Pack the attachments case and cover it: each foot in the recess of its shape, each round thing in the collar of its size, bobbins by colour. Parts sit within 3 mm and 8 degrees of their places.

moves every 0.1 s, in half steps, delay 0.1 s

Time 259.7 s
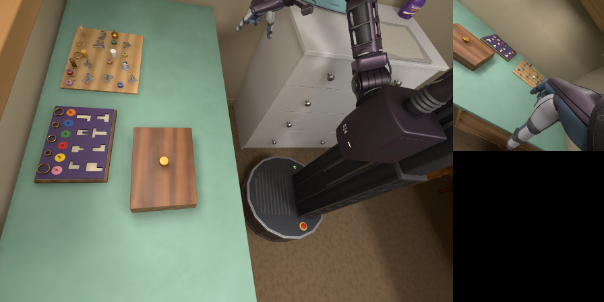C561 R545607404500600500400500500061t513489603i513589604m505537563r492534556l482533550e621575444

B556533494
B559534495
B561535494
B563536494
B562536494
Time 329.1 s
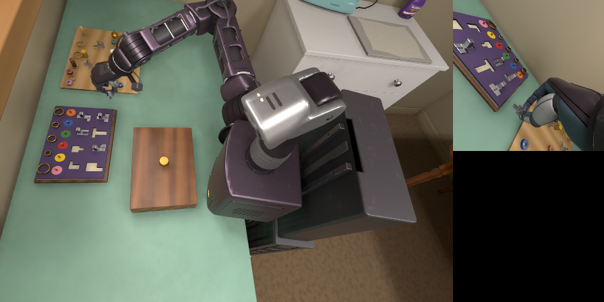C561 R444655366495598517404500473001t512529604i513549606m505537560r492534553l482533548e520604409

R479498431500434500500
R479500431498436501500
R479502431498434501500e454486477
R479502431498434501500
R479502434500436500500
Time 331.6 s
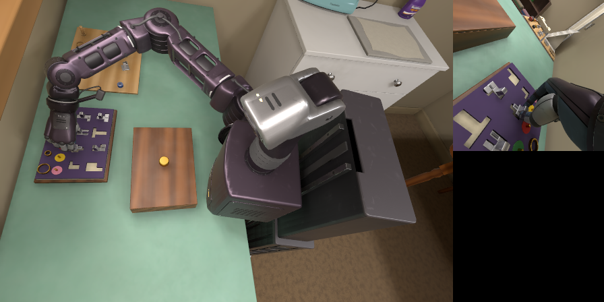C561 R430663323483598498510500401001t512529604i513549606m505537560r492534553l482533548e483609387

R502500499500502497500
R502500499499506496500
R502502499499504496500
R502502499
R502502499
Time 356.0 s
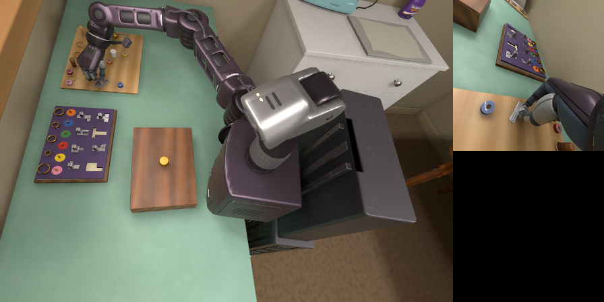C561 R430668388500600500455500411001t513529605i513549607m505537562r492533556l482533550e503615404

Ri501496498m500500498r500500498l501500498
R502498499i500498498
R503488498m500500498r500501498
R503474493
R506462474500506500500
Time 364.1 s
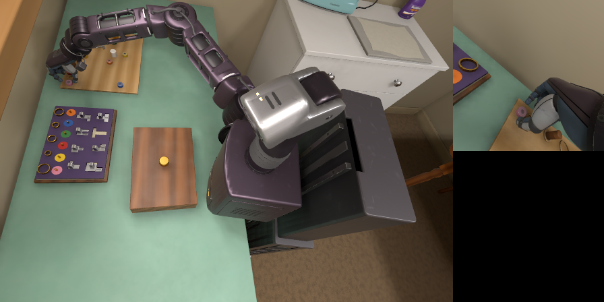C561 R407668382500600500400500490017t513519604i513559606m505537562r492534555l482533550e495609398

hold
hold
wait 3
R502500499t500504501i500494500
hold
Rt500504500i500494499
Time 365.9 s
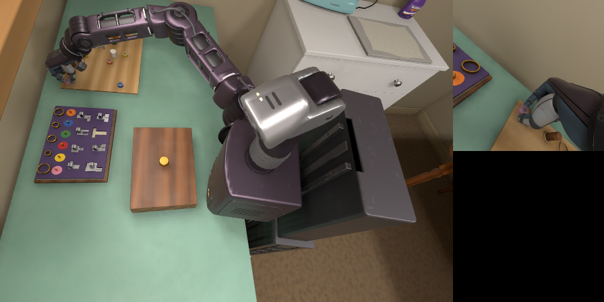C561 R408666380500600500401500488007t513524605i513551606m505537559r492534553l482533548e495609398

R518472413500466500500m500500499r500500499l500501499e494480492
R519480404500462500500
R522482400500460500500
R522486400500458500500
R520490401499458498500
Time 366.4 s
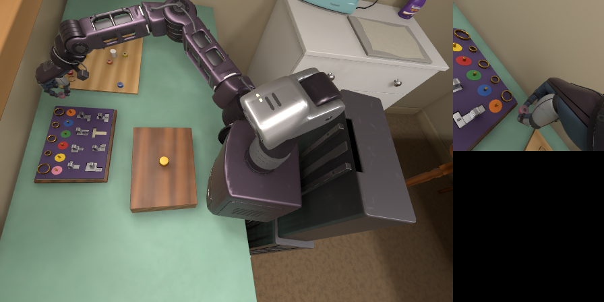C561 R412659360500600501408500460007t513525605i513551606m505537558r492534552l482534547e493605396

R521494403499460498500
R522496400499460498500e470500472
R522496400500460500500e472498471
R522498400500460500500e468500466
R521502403500460500500e466506463
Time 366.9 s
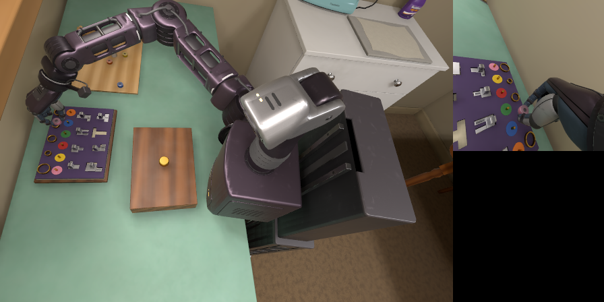C561 R417658335500600500428500431007t513525605i513551606m505537558r492534552l482534547e486605390

R519502404498460501500e466508460
R519506407498464501500
R518508413499468498500
R515512429499478498500
R512514449500486500500
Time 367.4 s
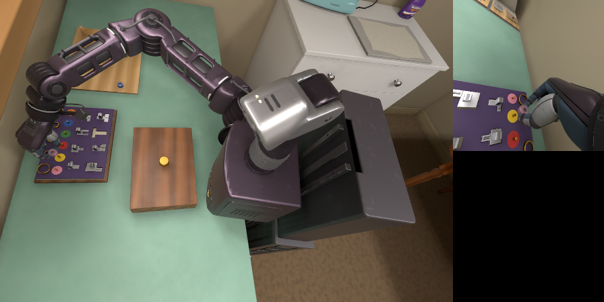C561 R421659312500600500454500411007t513525605i513551606m505537558r492534552l482534547e477607379

R507514473t501506498
R505512489
hold
hold
hold
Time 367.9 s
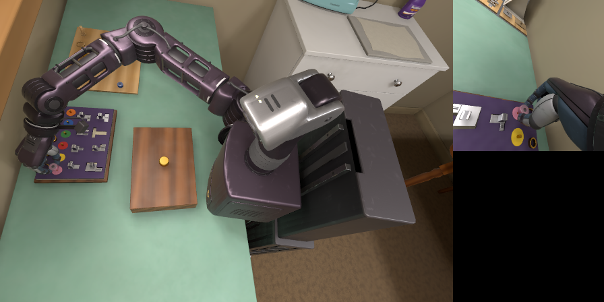C561 R423662305500600500459500409007t513525605i513551606m505537558r492534552l482534547e475609375

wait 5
R500500497
hold
hold
hold
R502500499494500505500
R502500499490500510500
R503502500491500509500
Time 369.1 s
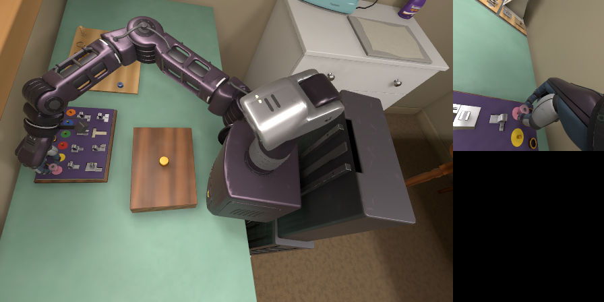C561 R422662305499600499459499409007t513525605i513551606m505537558r492534552l482534547e475609376

R502504499
hold
R500504497
hold
R503504498
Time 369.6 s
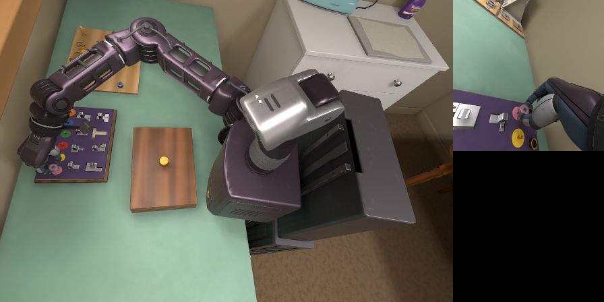C561 R422663305495600495459494409007t513525605i513551606m505537558r492534552l482534547e476611378

R503506498
R502508499
R502508499
R502508499
hold
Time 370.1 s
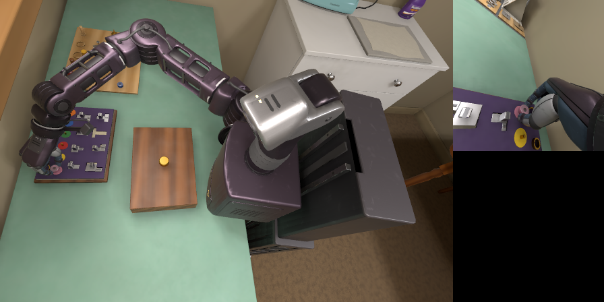C561 R422665305496600495459493409007t513525605i513551606m505537558r492534552l482534547e476612378

hold
hold
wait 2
R500500497t500503500i500497499
R500502497t501500500i500499500
Rt500498500i500502500
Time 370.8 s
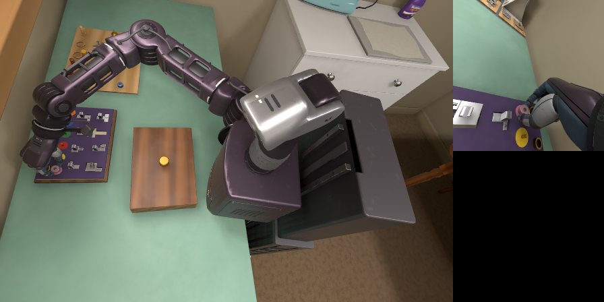C561 R422666305496600495459494409007t513524605i513551606m505537558r492534552l482534547e476612378

Rt500496500i500504500
Rt500492499i500510499m500500501r500500501l500500501
R503498500t500491500i500508500m500500502r500500502
R502482503t499492500i499505500e502488503
R505466511t499494500i499500500m500500503r500500502l500500501e507480510
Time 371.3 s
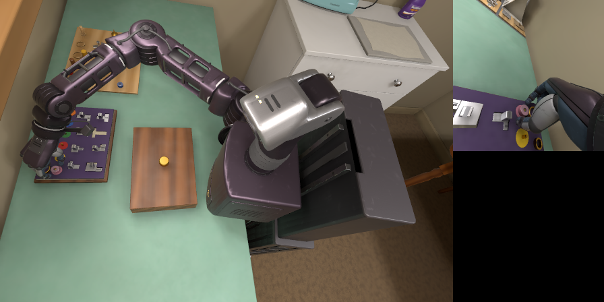C561 R422666305496600495459494409019t513517604i513560606m506537560r492534553l482534548e476612378

R513460538t500502500l500500501e522480531
R522464568502500499500t500504500r500500502l501499502e540484552
R527472594t500505500e551494564
R531480604e562498569
R532488608502500496500
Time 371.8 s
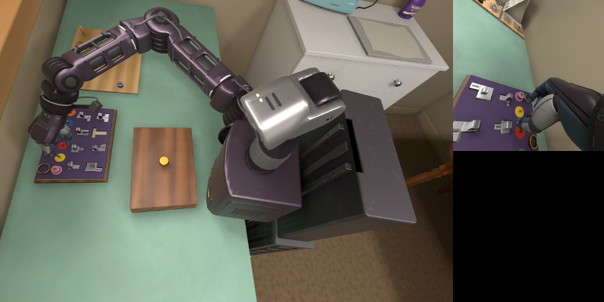C561 R427658320496600496459494409018t513518604i512560606m506537562r492534556l482533550e483609387

R533492610
R533496610503500498500
R533498610503500498500
R532502608
R530504609503500498500e559506534
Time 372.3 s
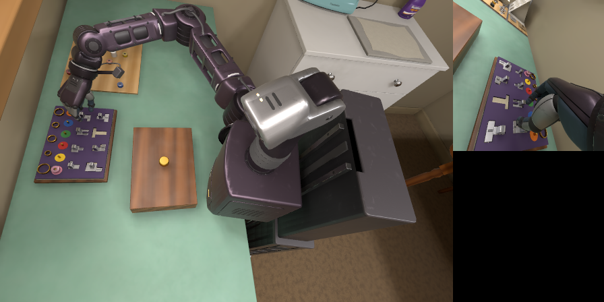C561 R434656348497600497459496409017t513519604i512560606m506537562r492534556l482533550e500611401

R532508608503500498500
R530510606503500498500
R529518605503500498500
R528524603503500498500
R526532590503500498500
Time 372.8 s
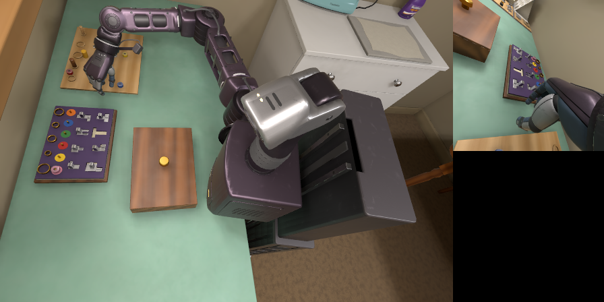C561 R442660376499600499459498409017t513519604i512560606m506537562r492534556l482533550e514614408

R521536569
R514536539
R506530515502500499500
R501522502
R499514498
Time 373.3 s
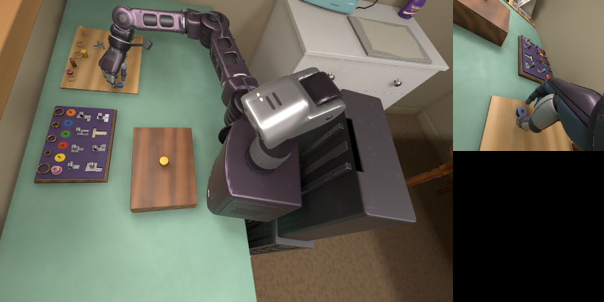C561 R446668388500600500459500409017t513519604i512560606m506537562r492534556l482533550e518617410

hold
hold
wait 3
R502500499t500504500i500494500
R502502499
Rt500504500i501493500
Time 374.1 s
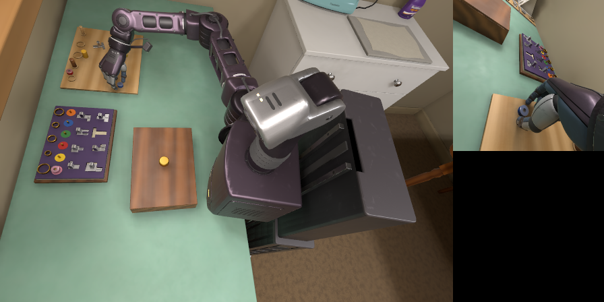C561 R446669388500600500459500409016t513520604i512559606m506537562r492534556l482533550e518617410

Rt500504500i501493500
Rt500504500i501493499
Rt500504500i501493499
Rt500501500i500496499
R500498497t500504499i501495499m500500499r500500498l500500499
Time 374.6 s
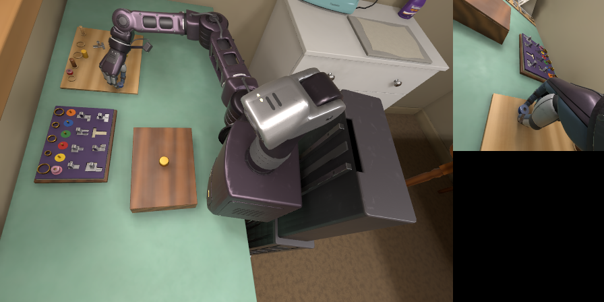C561 R446669388500600500459500409007t513524605i513551606m506537562r492534556l482533550e518618410

R500490497t500505499i501494499m500500498l500500498
R498476494m500500497r500500497e498488501
R489462478500498500500l500500498e489484495
R477456458500496500500e475482489
R462460434500492500500
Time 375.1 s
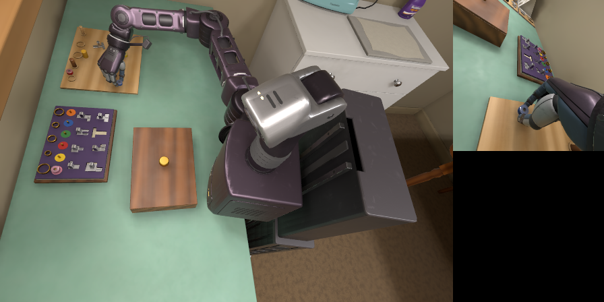C561 R445665387500600500459500409007t513524605i513550606m506537559r492534553l482533548e517616410

R452466416500490500500
R445476404500488500500
R444484400500488500500
R444492400500488500500e424492454
R445496401500490500500e425490448
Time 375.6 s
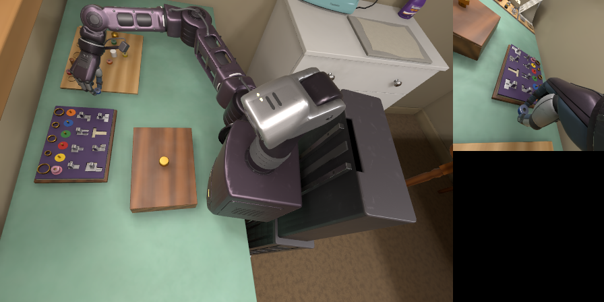C561 R433658367500600500467500406007t513524605i513550606m506537559r492534553l482533547e502613403

R449502409500490503500e432496448
R454508417500492503500e441502449
R466514436500494500500
R477516455
R489516478
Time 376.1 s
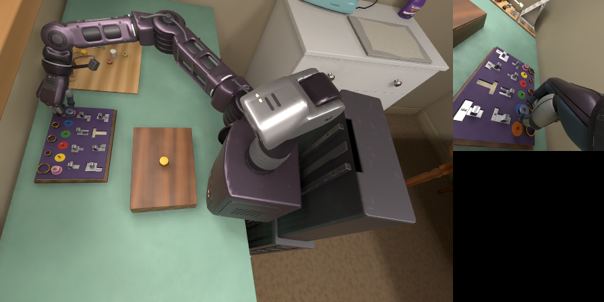C561 R420659346501600500475500403007t513524605i513550606m506537559r492534553l482533547e486612390

R497512492500500503500
R502506499
R502502499
hold
Rt501505499m500500499r499500499l500501500
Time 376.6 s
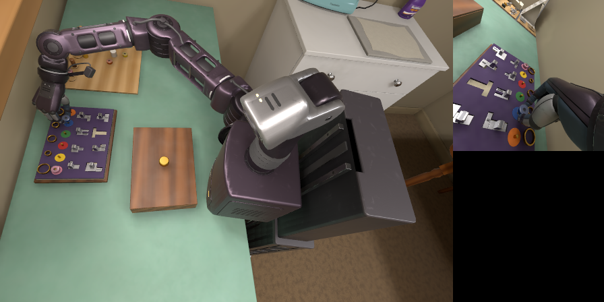C561 R419662343500600500475500403007t513524605i513550606m506537559r492534553l482533547e484614388

hold
hold
hold
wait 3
R500498497496500495500
R499500498493500490500
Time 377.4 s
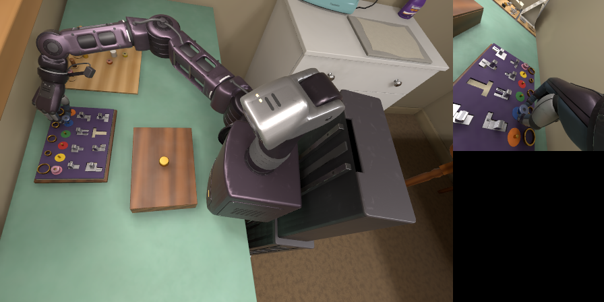C561 R419662343500600500475500403007t513524605i513550606m506537558r491534552l482534547e484614388

R499500498492500489500
R499500498490500490500
R500502497
R502504499
R502502499
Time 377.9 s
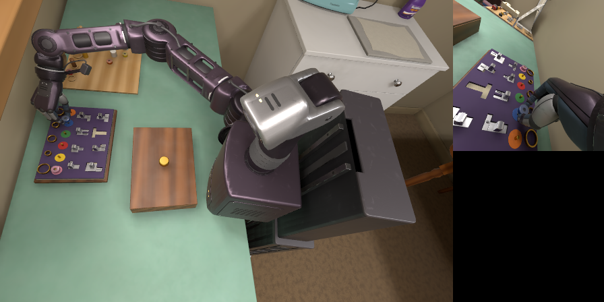C561 R418663343508599493475495403007t513524605i513550606m506537558r491534552l482534547e482616386

R502502499
R500502497
R500504497
R502506499
R502508499
